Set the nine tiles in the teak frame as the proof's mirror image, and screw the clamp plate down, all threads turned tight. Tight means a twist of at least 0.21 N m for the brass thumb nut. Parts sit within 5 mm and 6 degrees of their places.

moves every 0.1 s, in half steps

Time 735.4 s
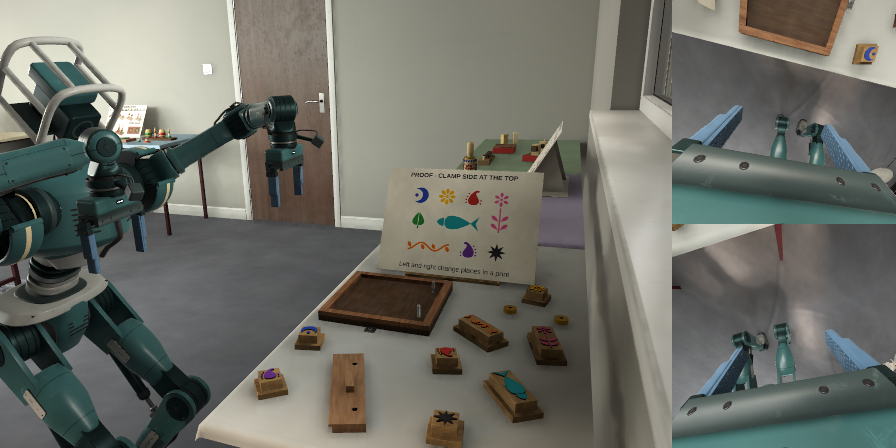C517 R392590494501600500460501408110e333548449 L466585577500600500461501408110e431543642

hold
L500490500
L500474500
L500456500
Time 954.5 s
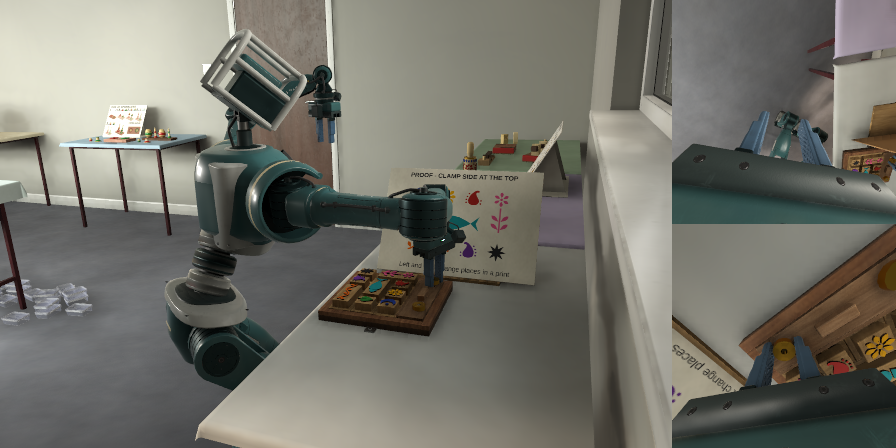C517 R554639564500600500420500440029e535574492 L488570713500600500571500429042e420546710

R500502502500616500500
R500502504500618500500e502500504
R502502504500618500500
R502502504500616500500
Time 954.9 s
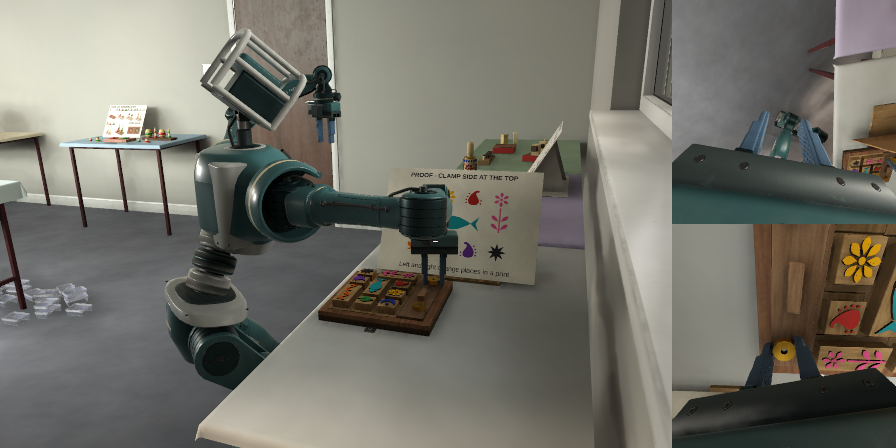C517 R554639564500600500403500524029e535574492 L488570713500600500571500429042e420546711

R502502504500616500500e502498504
R504502504500618498500
R504502504500618498500
R504502502500618498500
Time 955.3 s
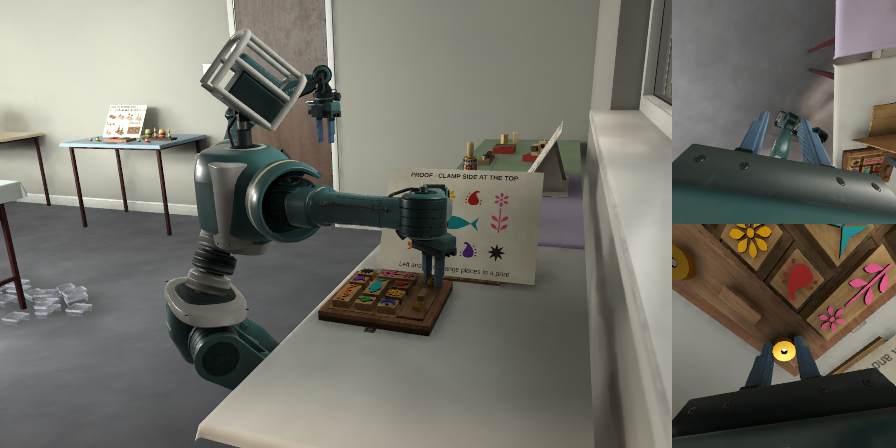C517 R553639564500600500457500590029e535574492 L488570713500600500571500429042e420546711

R506502502500616498500e500496500
R506502502498616498500
R506502500498618498500
R506502500498618498500
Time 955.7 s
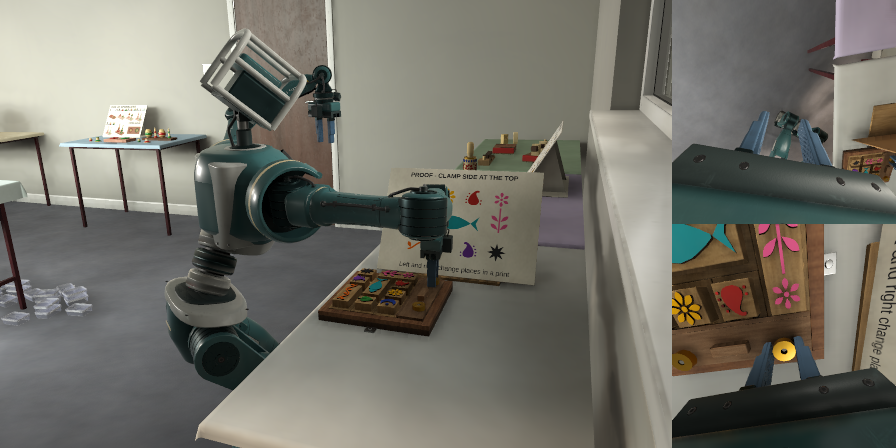C517 R553639564500600500542500591029e535574493 L488570714500600500571500429042e420546711

R506502500498618498500e502496504
R504502498498618498500
R504502498498608500510
R504502498498568500507
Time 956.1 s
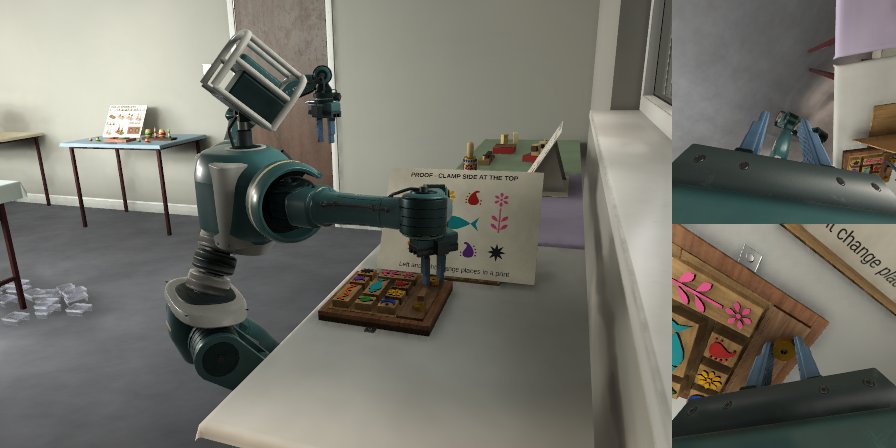C517 R554639564500600500596500527032e535574493 L488570714500600500571500429042e420546710

hold
hold
R500500500500492500500
R500500500500452500500
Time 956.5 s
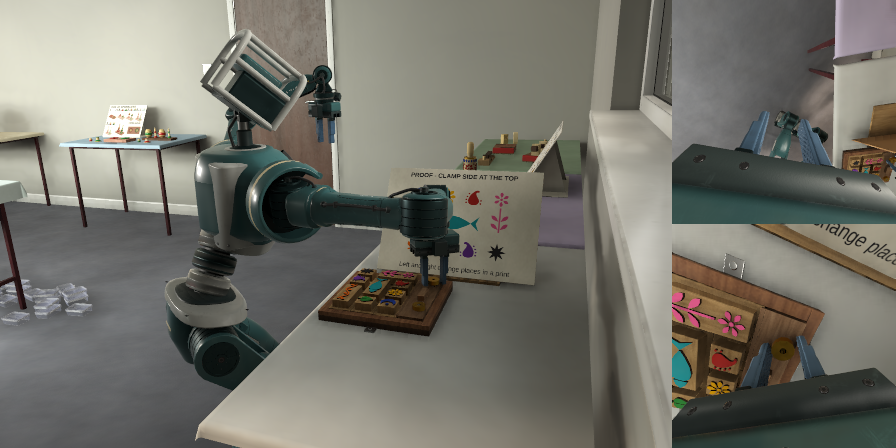C517 R554639564500600500598500519036e535574493 L488570714500600500571500429042e420546710

R500500500500410500500
R500500500500392500500e500496500
R500500500500388500500
R500500500500386500500
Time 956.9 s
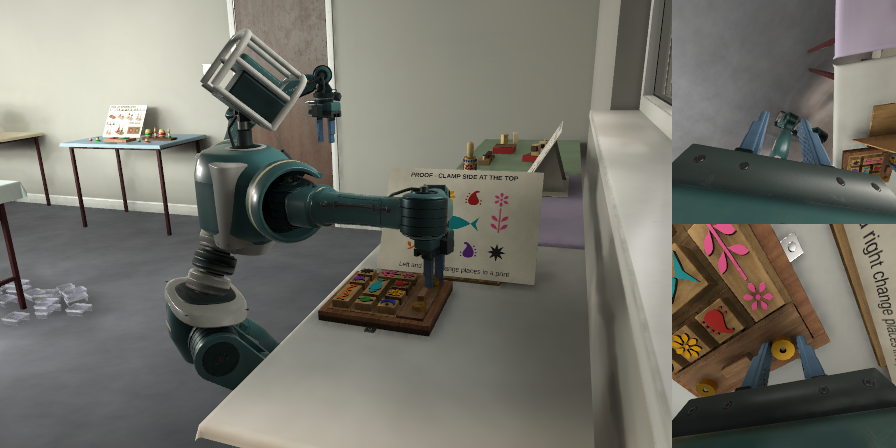C517 R554639564500600500559500581036e535574493 L488570714500600500571500429042e420546710

R500500500500386502500
R500500500502388502500e500498502
R500500500502388500500
R500500500500386500500
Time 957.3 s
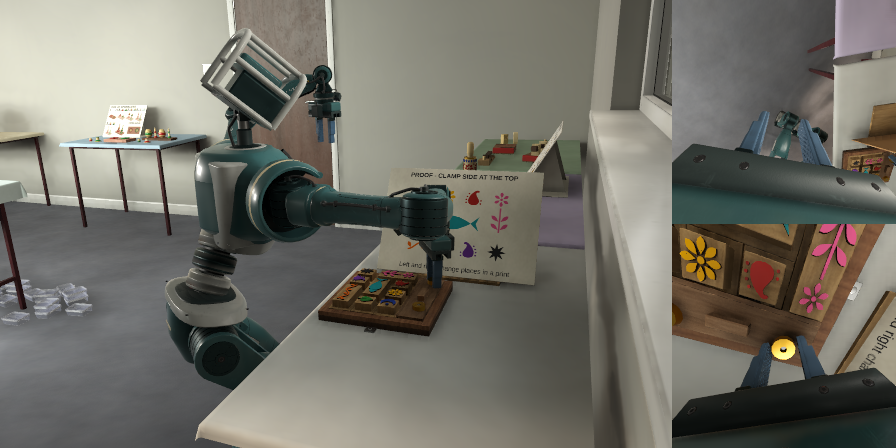C517 R554639564500600500478500597036e535574493 L488570714500600500571500429042e420546711

R498500500500386500500e500494502
R500500500502388500500
R500500500500388500500
R500500500500388500500
